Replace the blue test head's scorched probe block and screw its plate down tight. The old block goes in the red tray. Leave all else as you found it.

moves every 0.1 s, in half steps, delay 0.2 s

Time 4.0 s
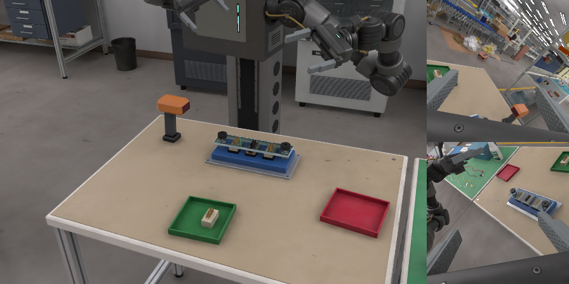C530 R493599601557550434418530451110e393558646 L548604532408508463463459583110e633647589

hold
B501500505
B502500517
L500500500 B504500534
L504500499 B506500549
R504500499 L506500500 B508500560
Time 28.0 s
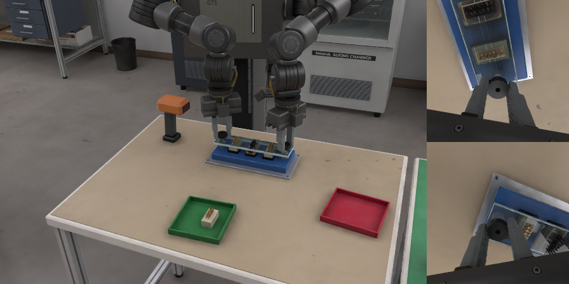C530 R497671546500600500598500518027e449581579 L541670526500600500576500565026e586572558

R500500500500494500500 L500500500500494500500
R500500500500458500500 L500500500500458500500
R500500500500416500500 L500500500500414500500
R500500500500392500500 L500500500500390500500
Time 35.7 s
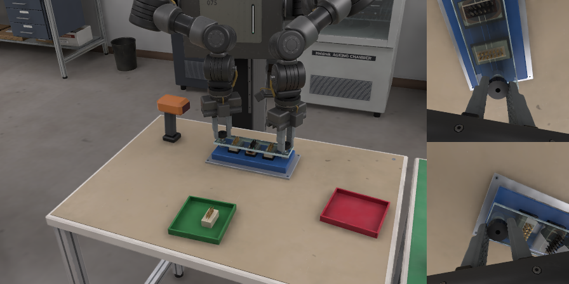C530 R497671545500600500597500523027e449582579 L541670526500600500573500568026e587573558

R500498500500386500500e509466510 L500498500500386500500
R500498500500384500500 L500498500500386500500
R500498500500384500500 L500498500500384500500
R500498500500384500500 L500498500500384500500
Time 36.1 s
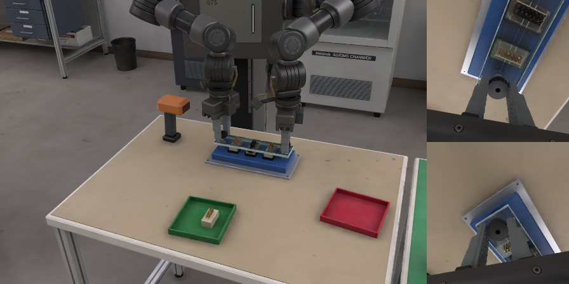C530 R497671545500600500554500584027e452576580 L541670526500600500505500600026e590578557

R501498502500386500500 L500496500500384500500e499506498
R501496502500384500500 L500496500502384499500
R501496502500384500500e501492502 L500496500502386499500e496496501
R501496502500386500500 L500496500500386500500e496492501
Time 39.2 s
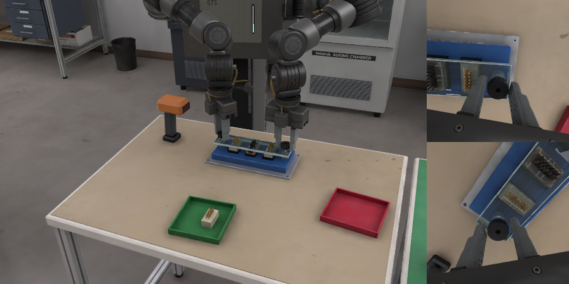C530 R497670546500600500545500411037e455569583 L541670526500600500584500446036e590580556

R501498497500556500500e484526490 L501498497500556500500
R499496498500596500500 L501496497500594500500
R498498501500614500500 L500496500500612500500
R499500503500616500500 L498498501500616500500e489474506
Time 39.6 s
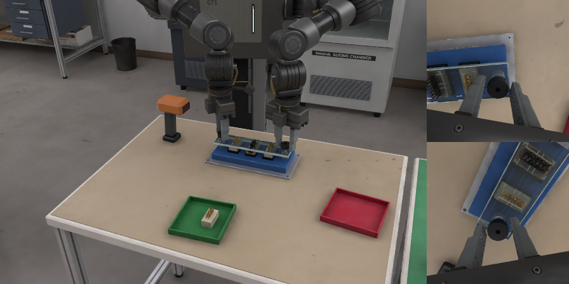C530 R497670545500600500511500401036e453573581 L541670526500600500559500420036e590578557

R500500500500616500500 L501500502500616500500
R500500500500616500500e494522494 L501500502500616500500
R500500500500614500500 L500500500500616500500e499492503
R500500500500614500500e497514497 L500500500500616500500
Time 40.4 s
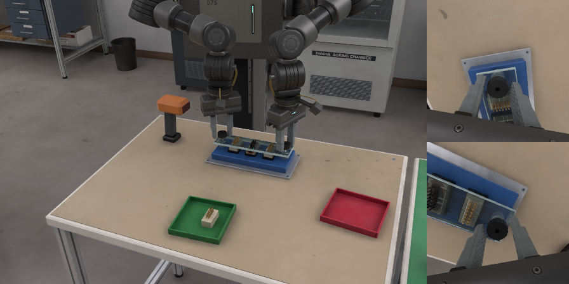C530 R497670545500600500400500498036e450580579 L541670526500600500414500449036e587573558

R500500500500616500500e500502500 L500500500500616500500e504504499
R500500500500614500500e503496501 L500500500500616500500
R500500500500614500500e500500500 L500500500500614500500e504506499
R501500502500616500500e500500500 L500498500500616500500
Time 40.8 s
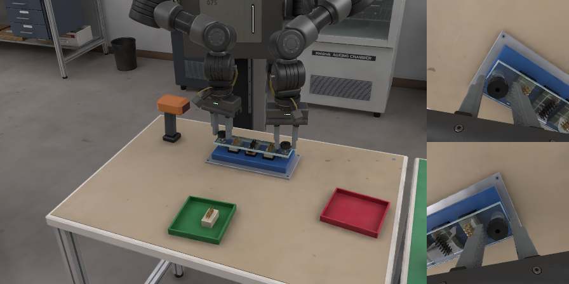C530 R497670545500600500431500573036e450580579 L541670526500600500404500529036e587573558

R500500500500616500500e498502501 L501500502501616502500e504504499
R500500500500616500500e500502500 L501500502500616500500
R500500500500616500500e500498500 L500500500500616500500e504506499
R501500502500616500500e498500501 L500500500500616500500
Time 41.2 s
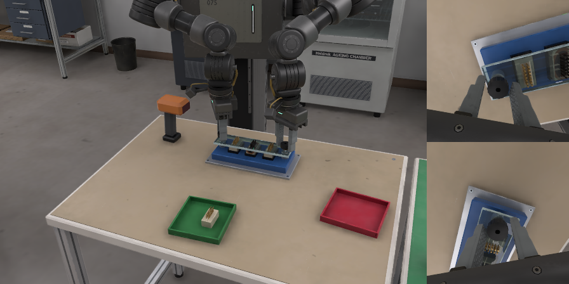C530 R497670545500600500507500600036e450581579 L541670526500600500456500590036e587573558

R500500500500616500500e498500501 L500502500501614502500e504506499
R500502500499618498500e500498500 L500500500500618500500
R500500500500616500500e498498501 L498498501500618500500
R499500503500602500500 L499498503500602500500
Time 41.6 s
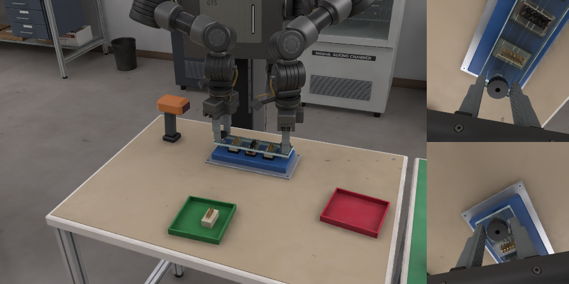C530 R497670545500600500579500561036e450581579 L541670526500600500538500593036e587573558

R498500501500562500500 L498500501500560500500
L500500500500520500500
hold
R501498502500500500464 L502500499500500500464
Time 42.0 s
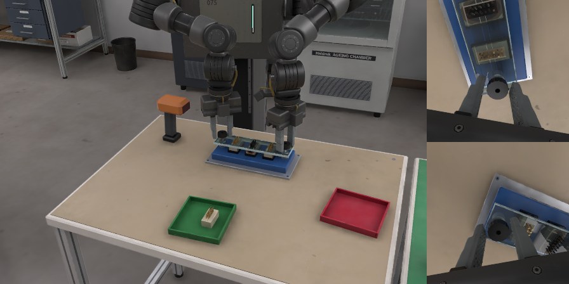C530 R497670545500600500598500518036e449582579 L541670526500600500576500565036e585570558

R501498502
hold
hold
hold
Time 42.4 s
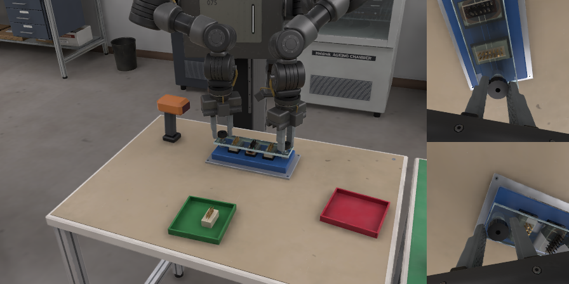C530 R497670546500600500598500518027e449582579 L541670526500600500576500565026e585570558

hold
R500500500500486500500 L500500500500486500500
R500500500500444500500 L500500500500444500500
R500500500500406500500e508476506 L500498500500406500500
R500500500500386500500 L500498500500388500500
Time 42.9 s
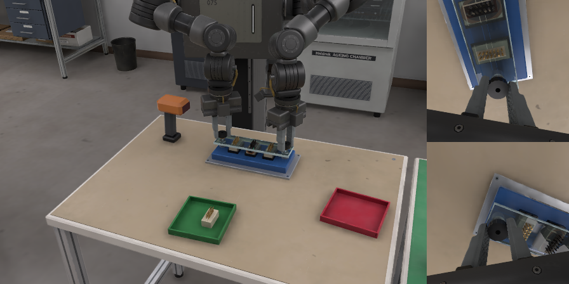C530 R497670546500600500597500526026e450581579 L541670526500600500571500571026e586571558

R500500500500384500500 L501500502500386500500
R500500500500384500500e513470508 L500500500500384500500
R500500500500384500500 L500500500500384500500
R500498500500384500500 L500498500500384500500
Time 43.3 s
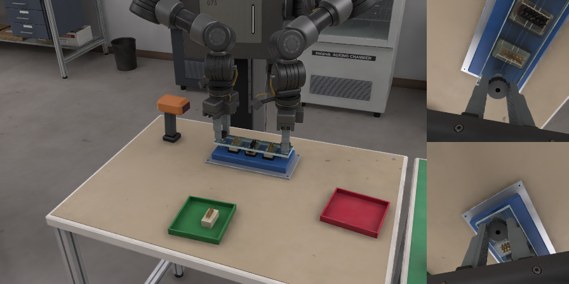C530 R497670546500600500549500587026e452575580 L541670526500600500499500600026e589576557

R500498500500386500500 L500500500500384500500
R500498500500384500500e508486506 L500500500500384500500e501510497
R500498500500384500500e503496501 L500500500499384498500e498498501
R501500502500384500500e500498500 L500498500499384498500
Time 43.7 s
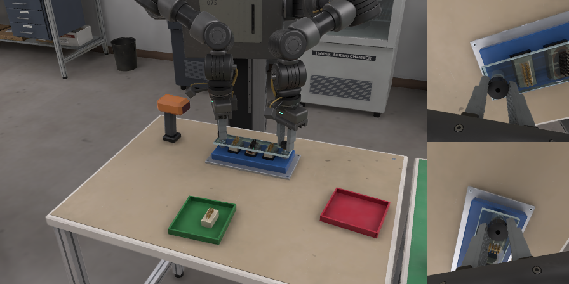C530 R497670545500600500468500595026e454571582 L541670526499600500425499566026e591580556

R501500502500386500500e501496502 L500498500500386500500e497498499
R501500502500384500500e500500500 L500498500500384500500
R501498502500384500500e497504499 L500498500500384500500e498496501
R501498502500384500500 L500498500500384500500
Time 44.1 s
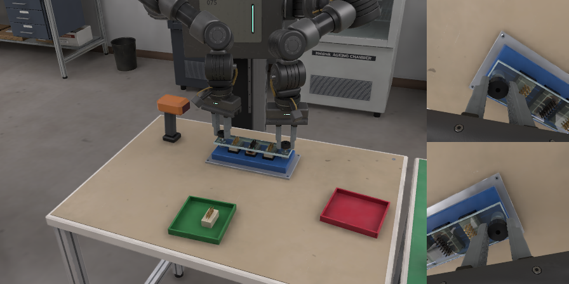C530 R497670545500600500409500541026e455570582 L541670526500600500401500490026e590580556

R499498503500386500500e501496502 L500498500500386500500e498492501
R501498502500386500500e497504499 L501500502500386500500
R499498503500384500500e497506497 L500498500499384498500e498496501
R499498503500384500500e500498500 L498498501500384500500e498498501
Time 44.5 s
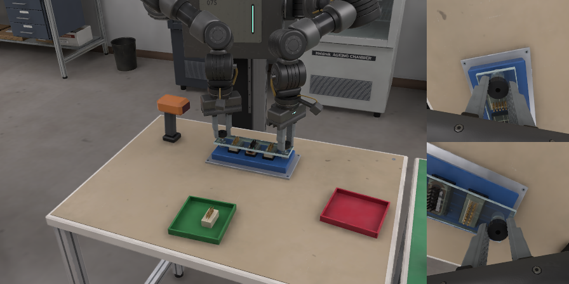C530 R497670545500600499409500460026e454570582 L541670526500600500441500419026e591580556

R498498501500384500500e502498499 L500498500500384500500
R500498500500384500500e502500499 L501498502500384500500e498498501
R500500500501386502500e500502500 L501498502502384499500
R498500501500386500500e500502500 L498498501500384500500e498496501
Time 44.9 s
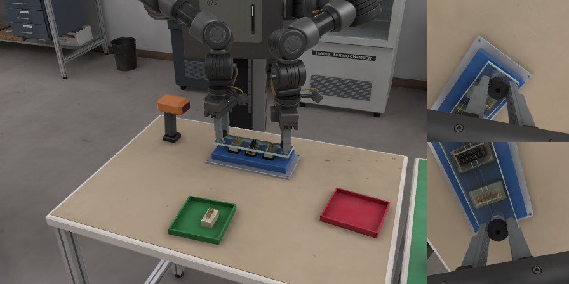C530 R497669545500600499469500405026e454570582 L541669526500600500520500402026e591580556

R498498501500398500500 L500500500500398500500e498496501
R498498501500440500500 L500500500500442500500
L500500500500478500500
L500500500500496500500
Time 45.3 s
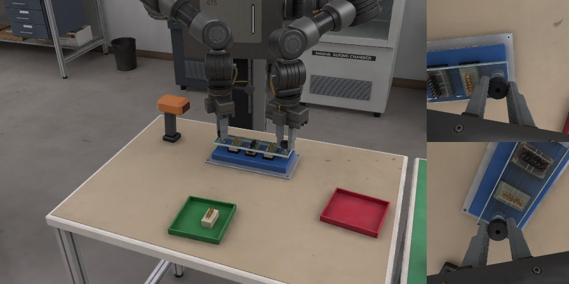C530 R497669545500600500541500409026e455569583 L541669526500600500581500442026e590579556

hold
R500500500500500500500 L500498500500502500500
R499488498500502500500 L502486499500512500500
R497472497500506500500 L504470494500528500500
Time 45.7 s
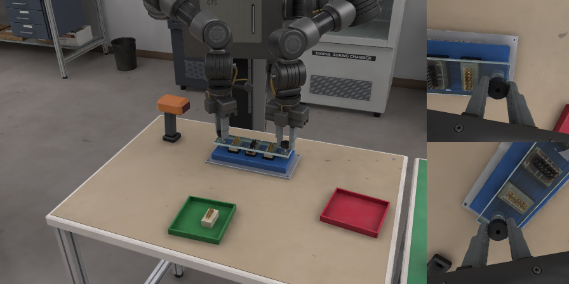C530 R497669545500600500545500411026e455569583 L541669526500600500583500445026e590579556

R484470478500510500500 L521470474500538500500
R471482455500512500500e494510496 L543484452500540500500
R456494430500512500500e494532487 L559508435500540500500
R448500416500510500500e499546484 L563528427500540500500
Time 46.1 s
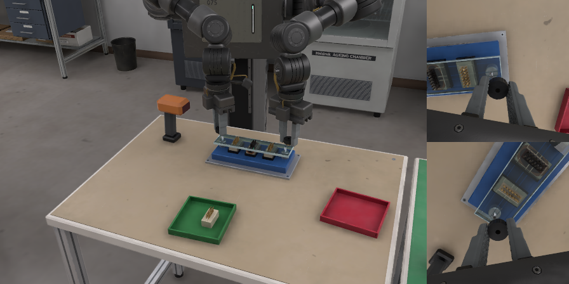C530 R494664541500600500539500408026e454568583 L546664521500600500568500427026e591576557

R450518422500510500500e512556484 L545554445498540501500
R456542434500510500500 L523578474497540499500
R472564459498510501500 L506578494497542499500e496554489
R489576480498510501500e508570487 L500558500500540500500
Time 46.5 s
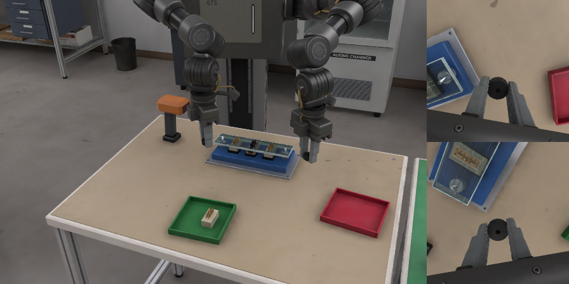C530 R484668525501600501532501405026e456579580 L555675510500600500544500410026e590582556

R497570497499512503500e505564490 L501538502500540500500
R501550502498512501500 L501524502498540501500e501518497
R501532502498510501500 L499514503498528501500e501518497
R500522500500510500500 L501506502500512500500e499512498
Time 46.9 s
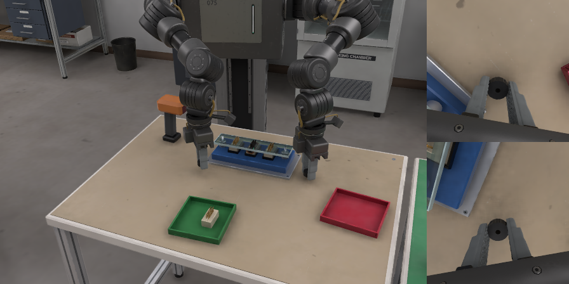C530 R483682523500600500524500403026e457591578 L555684510500600500516500401026e590588555

R500514500 L500502500
R500506500500504500515 L500502500500500500515
hold
hold
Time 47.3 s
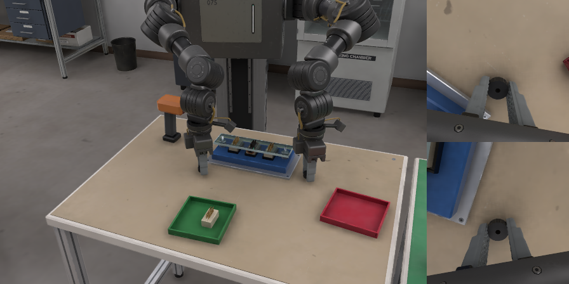C530 R482685523500600500519500402026e458594577 L555685510500600500510500401026e590590555

hold
hold
hold
hold
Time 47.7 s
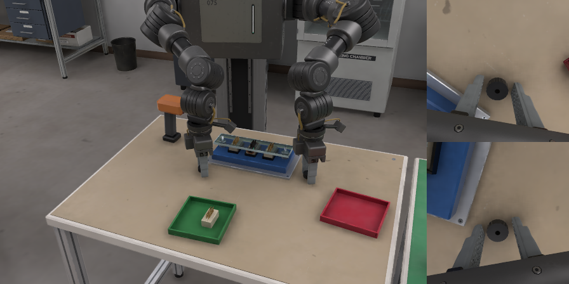C530 R483685523500600500519500402041e457594577 L555685510500600500511500401041e590590555

R500480500 L500484500500516500500
R500460500499502498500 L500466500500532500500
R502442499499508490500 L498448501500540500500
R506436500498516480500 L499440503500540500500
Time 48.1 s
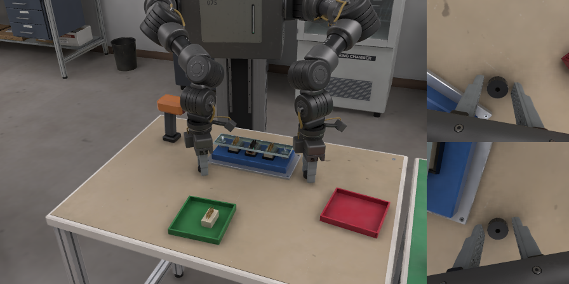C530 R483681523500600500519500402041e456591578 L556682509500600500500500400041e590587555

R509438501498522473500 L498446501500542500500
R516446505497524472533 L500462500500544500500e501480504
R529458512497524472500 L500482500502556499500
R540470519496524470500 L502494499500570500500e500498500
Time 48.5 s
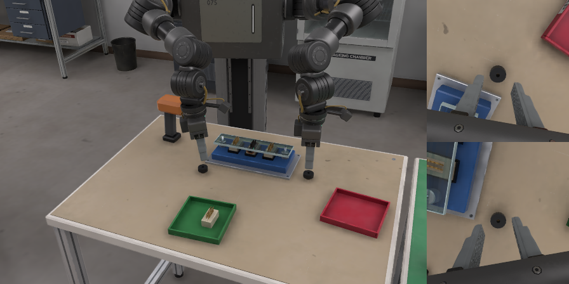C530 R485669523517599497504496400041e443584578 L555672510500600499470500405041e591580556

R550486526496522470500 L500500500500578500500
R555494528496524470500 L500500500500580500500
R560498531499524471500 L498500501500580500500e500502500
R562498530497524472500 L500498500498574501495
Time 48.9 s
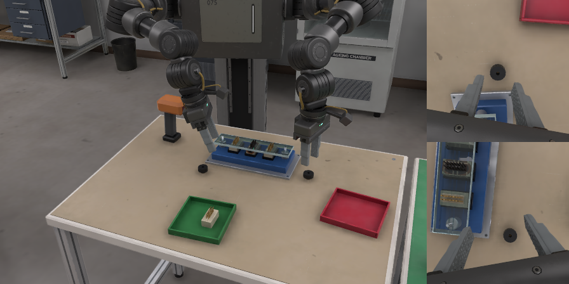C530 R495665528536593489486494401074e428587580 L555671510500600500425500434041e590578557

R565500532496522470500 L502494506496552499500
R563500532496522470500 L501484510489528499500
R560506529498522473500 L497472518484518501500
R559514521499520477500 L497464524479518500500
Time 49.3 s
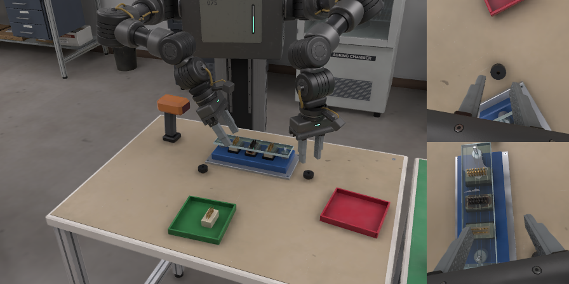C530 R508665534552583480468497405074e420597581 L555670511500600496406499467036e593577558

R552528506499512484500 L500460525475522502500
R539538496 L498460526473522502500
R523536495 L497458528473522500500
R510526497 L497456528473524500500
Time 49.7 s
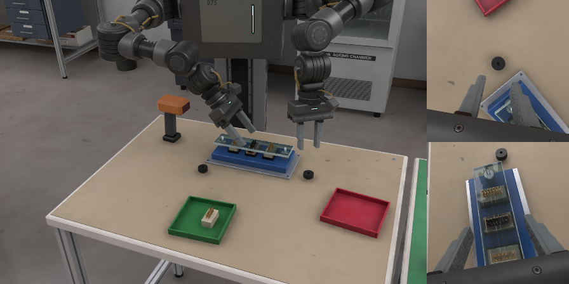C530 R518670536559577474459500409074e422607580 L555662516497598479402494482036e603570562

L497456530473524500500
L497456528473524502500
L495456529473524500500
R499500498 L497456528473524500500
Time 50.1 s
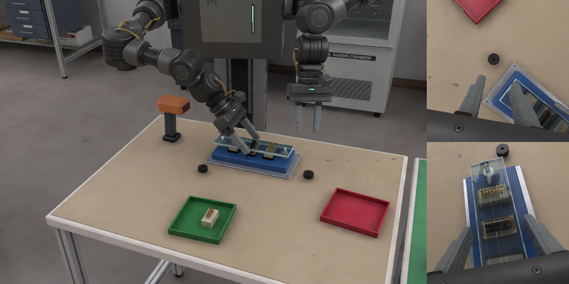C530 R519674536559577474460500409074e424609580 L554653522492592461400491501036e613565568

L497456528473524500500
L495454529473524500500
L495456531473524500500e533484529
L495456531473522502500
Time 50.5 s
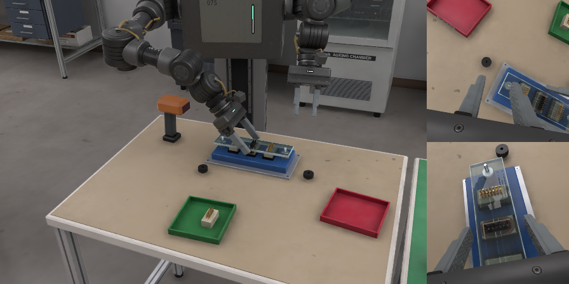C530 R519674536559577474460500409074e424609580 L553643528483582446402493520036e620561574

L495458529475522502500
L496460527477520501500
L496470520483516499500
L496478514487510500500
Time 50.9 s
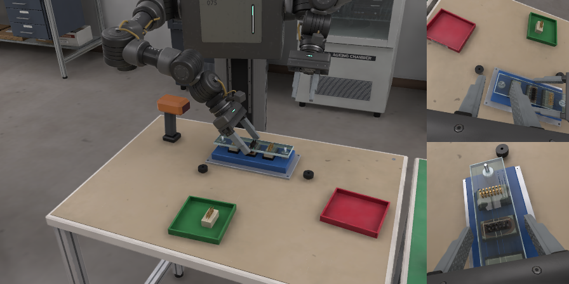C530 R519674536559577474460500409074e424609580 L553634534473571435407498536036e628560580

L498490507494506500500
hold
hold
R501500502500500500460
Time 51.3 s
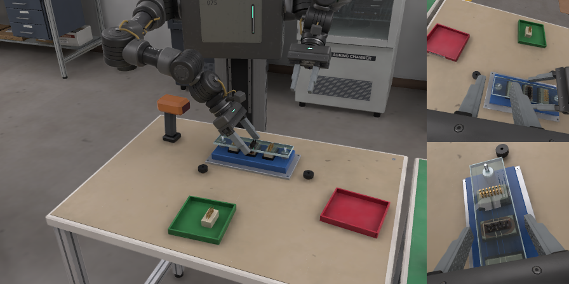C530 R519674536559577474460500409074e424609580 L552631536470567432409500541036e630560582

R501500502500500500460
R498500501500500500460
R500500500500500500460
R500500500500500500490
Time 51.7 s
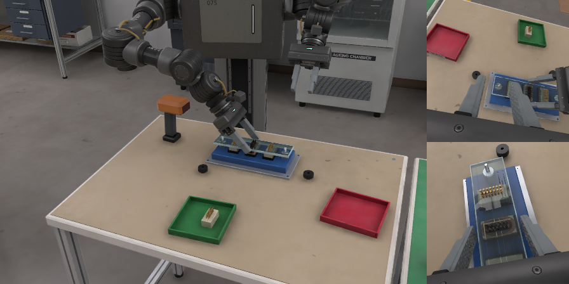C530 R519674536559577474460500409057e424609580 L552632536470567432409500541036e630560582

R500500500500500500490
R500500500500500500490
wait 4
R500490500
R500480500
R500472500
R498472501
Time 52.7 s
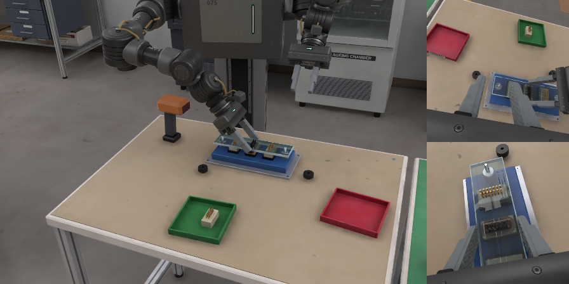C530 R519672536559577474460500409056e423608580 L552632536470567432409500541036e630560582

R498468501
R498460501
R489450506
R475440512
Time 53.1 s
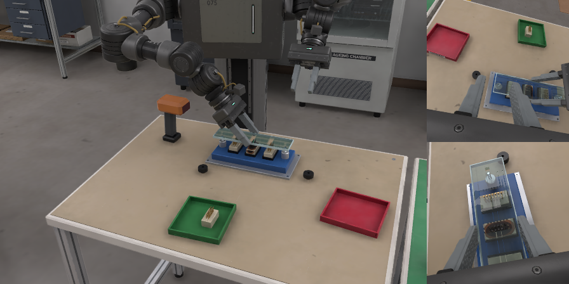C530 R519666536559577474460500409056e423603580 L552632536470567432409500541036e630560582

R454430521
R442424527
R432424530
R430426531 L498502501
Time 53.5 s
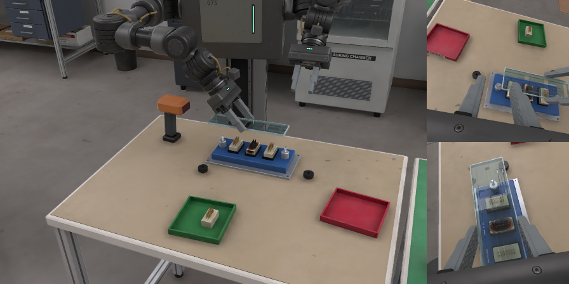C530 R513653539559577474459500409056e414594583 L552632536470567432409500541036e630560582

R427428534 L487514500
R423432535 L471528501
R417440537 L453546503
R413446536 L438564503e404510436
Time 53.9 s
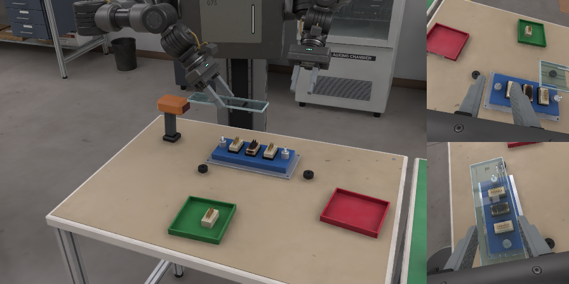C530 R498638545559577474459500409056e400586591 L551634536470567432409500541036e626561578

R415452536 L430574504e386518432
R421460534 L425576503
R438470529 L426576505
R458480520 L428576504
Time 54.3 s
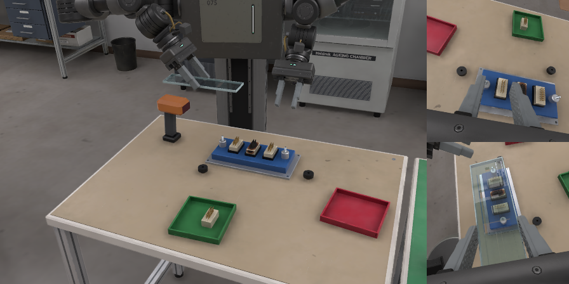C530 R481627553559576474459500409056e385581603 L538647536470567432409500541036e604565565

R480490511 L433574501
L444572495e416556473
L463564489
L481554485
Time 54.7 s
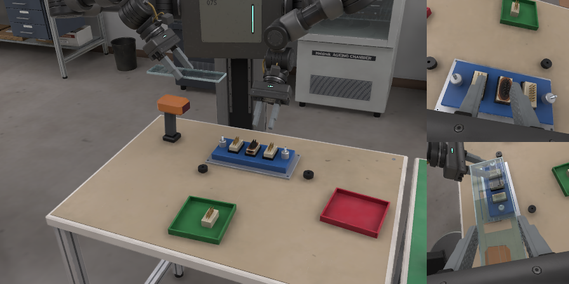C530 R473624557559577474460500409056e381580608 L523663537470567432409500541036e583576557

L492538488
L498524494
hold
R498500501 L501504502
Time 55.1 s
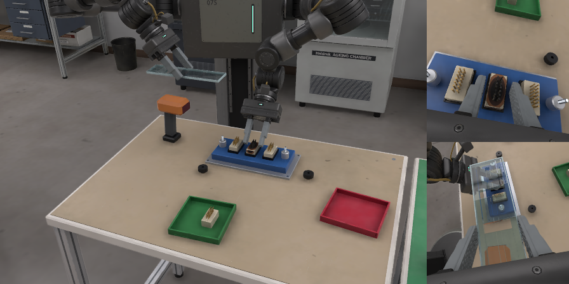C530 R473624556559577474460500409056e381580608 L519673534470567432409500541036e582585554

hold
hold
L500500500500500500464
hold
